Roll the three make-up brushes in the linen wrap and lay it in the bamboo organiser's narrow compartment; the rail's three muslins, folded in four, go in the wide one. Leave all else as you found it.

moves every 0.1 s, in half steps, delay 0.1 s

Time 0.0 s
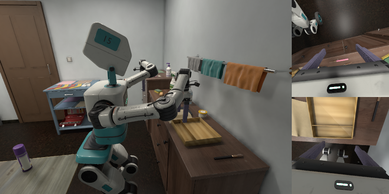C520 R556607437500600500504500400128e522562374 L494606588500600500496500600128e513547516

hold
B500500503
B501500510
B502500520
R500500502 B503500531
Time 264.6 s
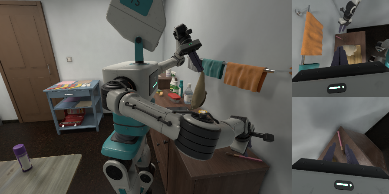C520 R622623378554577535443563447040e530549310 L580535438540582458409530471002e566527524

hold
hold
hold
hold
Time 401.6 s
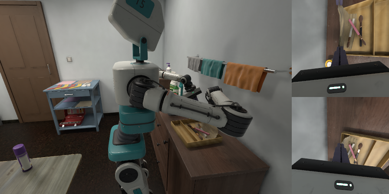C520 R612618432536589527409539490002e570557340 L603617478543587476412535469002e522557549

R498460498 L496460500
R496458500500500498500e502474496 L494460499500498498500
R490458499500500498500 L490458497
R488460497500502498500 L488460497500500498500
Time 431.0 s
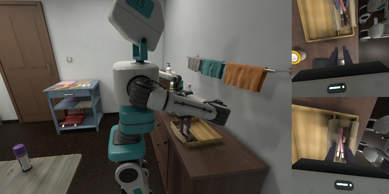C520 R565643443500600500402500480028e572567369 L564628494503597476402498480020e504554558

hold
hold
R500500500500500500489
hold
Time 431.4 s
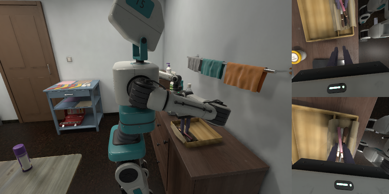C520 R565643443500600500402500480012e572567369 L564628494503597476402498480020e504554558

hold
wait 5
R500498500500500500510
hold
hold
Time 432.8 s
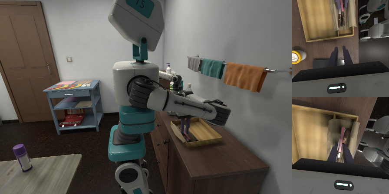C520 R565642443500600500402500480022e572566369 L564628494503597476402498480020e504554558

R500464500
R500462498502500500500 L498500498500500500503
R499466488506500501500 L493500487
R498472478512500501503 L485498472500500500504
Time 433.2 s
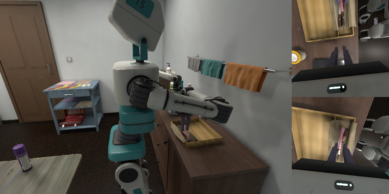C520 R565634442500600502402500480022e573563366 L563628493503597476402498480020e504555558

R495480469512500501500 L478498459
R494484465510500501500 L475498453
R494488463510500503500 L477500451
R492492463510498503500 L477500451
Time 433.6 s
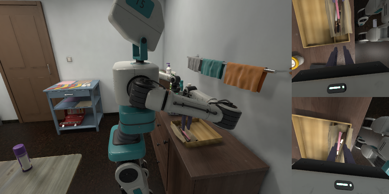C520 R564630435499599511402501480025e572562352 L558628483503597476402498480024e507556556

R488496464512500501500 L477500449e525500491
R484498466512500501500 L477500449500500500503e530502487
R477502467510500503500 L480500447
R473504471510500503503 L482502448500500500504
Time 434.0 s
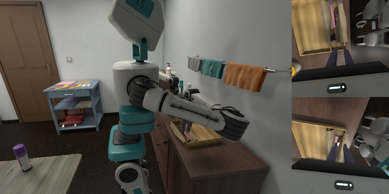C520 R560629427498598520402502480025e568563339 L553628472503597477402498480024e514557553

R478504479508500501500 L483508450
R485504486504500500500 L483512452
L488510462
R500502498 L493506475
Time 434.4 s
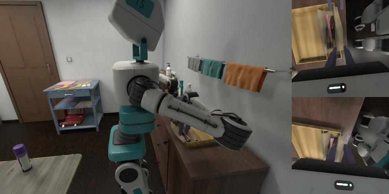C520 R557630424497597524402502480028e565564333 L550630462503597477402498480028e521561548

L497502488
hold
L500500500
hold
R500502500500500500508 L500502500500500498508
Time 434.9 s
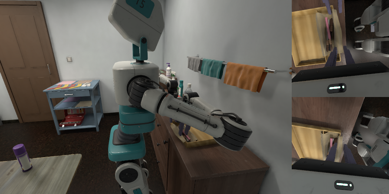C520 R557630423497597524402502480028e565564333 L549630460503597476402498480028e522562547

R504510500501502494500 L500512500501500494500
R506522501503502490500 L500524500501498490500
R504528502503502488500 L500532500501496488500
R504530502502504486500 L500534500501496488500
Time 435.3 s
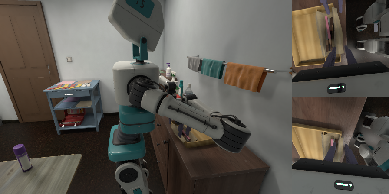C520 R558634424503597525402508481036e564566332 L549635460510597477403505478036e521565547

R502530502501504488500 L500536502501498488500
R500530500501502492500 L500534500501498490500
R500522500 L500526500
R500516498500500498500 L500518500
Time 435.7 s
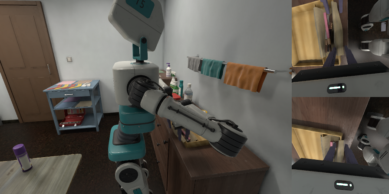C520 R558640424510596525403515483036e563570333 L549642460517596478403511477036e519569547

R502508498
R502502500 L500502500
hold
hold
hold
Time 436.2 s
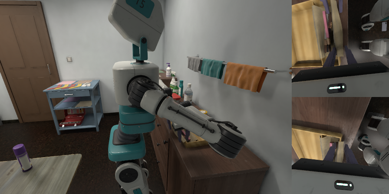C520 R558641424511596526403515483036e563571333 L549643460517596478403511477036e519569547

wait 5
R504500500 L504500500
R508500501 L508500501
R510498503 L510498501
R510494503 L510494503
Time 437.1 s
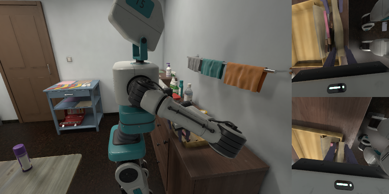C520 R559641424511596525403515483036e563571333 L551643460516596478403511477036e519569547

R506490501500500502500 L508488503
R502488500500500504500 L504484500500500502500
R502488500499498506500 L502484500499502506500
R500488500499498508500 L502484500499502508500
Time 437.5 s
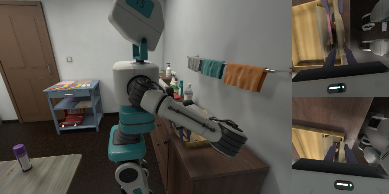C520 R560639424508596525402513483036e564569333 L552640461515596478403510477036e520567547

R502488500499498508500 L502484500499502510500
R502488500499498508500 L502484500499502510500
R504492500499498508500 L506488501499502508500
R506496501499498508500 L510492501499502508500e512484497
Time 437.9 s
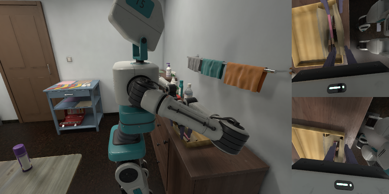C520 R561636424502597525402507481036e564567333 L552637461508597477402503479036e521565547

R506498503499498508500 L510496501499502508500e510486499
R504498500499498506500 L506498501499502506500e504496500
L502500500
hold
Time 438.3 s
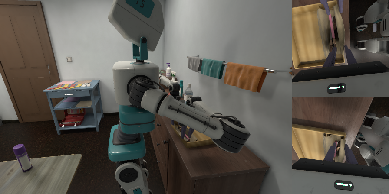C520 R562636425497597524402502480036e565566333 L554636461503597476402498480036e523563546

L500500500
hold
L500500500498500500488
L496502500
L492504499500500500476
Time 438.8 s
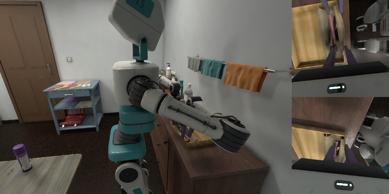C520 R562636425497597524402502480036e565566333 L554636461503597476402498480036e523564546

L492504499
L492504499500500500487
L494502499
L494500499
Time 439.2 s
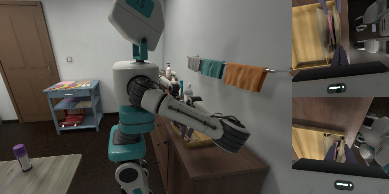C520 R562636424497597524402502480036e565566333 L552637461503597476402498480002e522564547

hold
hold
hold
hold
hold
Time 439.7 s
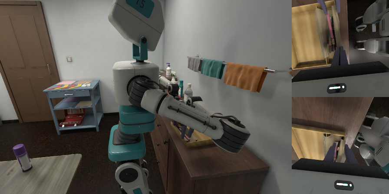C520 R562636424497597524402502480036e565566333 L552637461503597476402498480002e522564547

L502494500
L506486501
L510482501
L512482501
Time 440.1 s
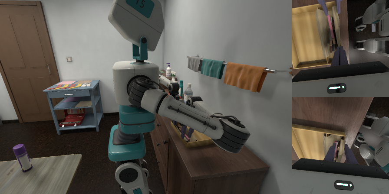C520 R562636424497597524402502480036e565566333 L553634461503597476402498480002e522563547

L512486503
L510492503
hold
L504500500
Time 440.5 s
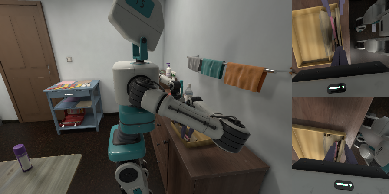C520 R562636425497597524402502480036e565566333 L555632461503597476402498480002e523562547

L502500500
hold
R500500502
R497502506 L502498500
R497504512 L504496500
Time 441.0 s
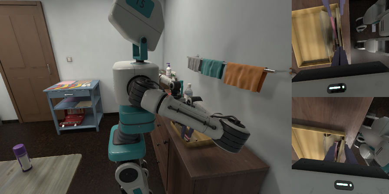C520 R562636425497597524402502480036e565567334 L555632461503597476402498480002e523562547

R496504516 L504496500
R496504516500500500494 L504498502
R501502510
R504500504
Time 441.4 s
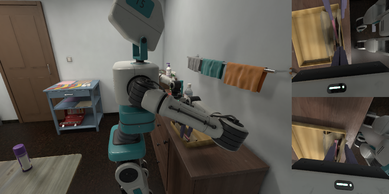C520 R561637428497597524402502480036e566568337 L556631462503597476402498480002e523562547

R504498500
hold
hold
R500500500500500500485
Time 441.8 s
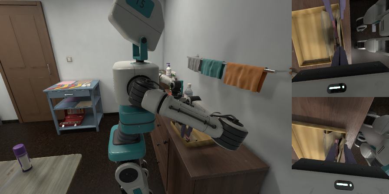C520 R562637428497597524402502480030e566567337 L556631462503597476402498480002e523562547

hold
R500500500500500500485
R498500500
R496502500
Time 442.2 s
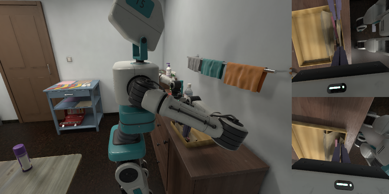C520 R562637428497597524402502480002e566567337 L556631462503597476402498480002e523562547

hold
hold
hold
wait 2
R506496501 L510500501
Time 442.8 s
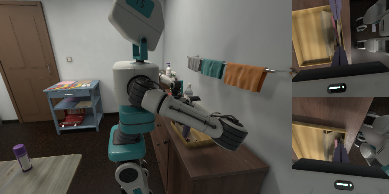C520 R561637428497597524402502480002e566568337 L556631462503597476402498480002e523562547

R512494501 L518500504
R518496504 L526504505
R521498506 L530510505
R522502504 L529516507
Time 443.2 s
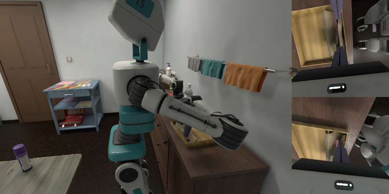C520 R564636429497597524402502480002e567567337 L560632462503597476402498480002e525562546

R522508504 L525520507
R520510504 L522522504
R516510504 L518520502
R510508503 L510514501
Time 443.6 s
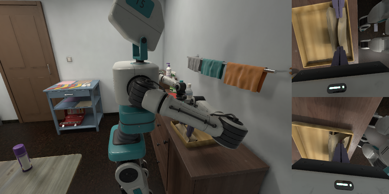C520 R569638430497597524402502480002e567567338 L566636464503597476402498480002e526564544

R506504501 L504508502
hold
hold
hold
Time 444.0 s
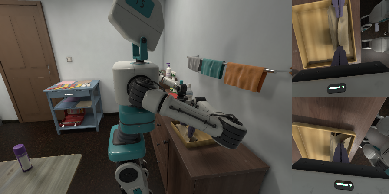C520 R570638430497597524402502480002e567567339 L566638464503597476402498480002e526564544

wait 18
R500500500500500500511 L500502500500500500511
hold
hold
hold
hold
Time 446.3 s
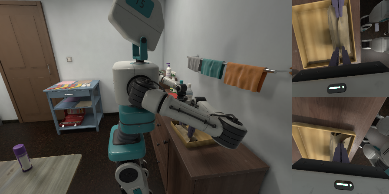C520 R570638430497597524402502480007e567567339 L566638464503597476402498480012e526564544

hold
hold
hold
R504500502 L502502500
R514500504 L508500501
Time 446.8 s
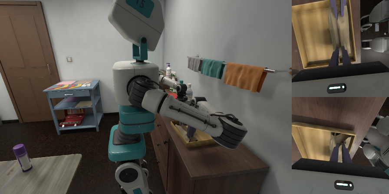C520 R570638430497597524402502480013e567567339 L566638464503597476402498480012e526564544

R524498505500500502503 L514500504502500502504
R526496505499498506500 L520500504499502506500
R528494505499496512512 L522498504499502512511
R530492505496496518500 L524494505498504518500
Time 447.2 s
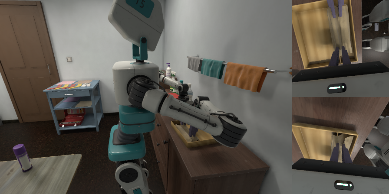C520 R575638431493597524402498479014e568567341 L570638465499597476402495481020e528564542

R534492506495494524510 L524492505497506524510
R528496503497492528500 L520494504497508528500
R518498500497492530510 L514498502497508530510
R507504495497494530500 L504504500497508530500
